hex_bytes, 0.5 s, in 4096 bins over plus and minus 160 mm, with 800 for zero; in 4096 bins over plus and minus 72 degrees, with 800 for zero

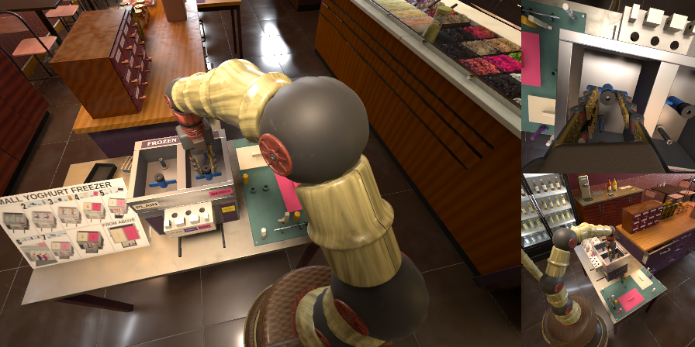R -187 609 465, 0 100 -1, -90 -1 -43, 36. Base. Camera 887, 0 81 58, 100 0 0

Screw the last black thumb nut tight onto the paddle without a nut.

800800800800800800FFF800800800
